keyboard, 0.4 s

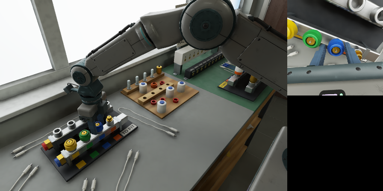R -170 479 482, 0 100 0, 26 0 97, 44. Base. Camera 571, 0 58 82, 100 0 0

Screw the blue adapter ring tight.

> a1 r1 w1 q48
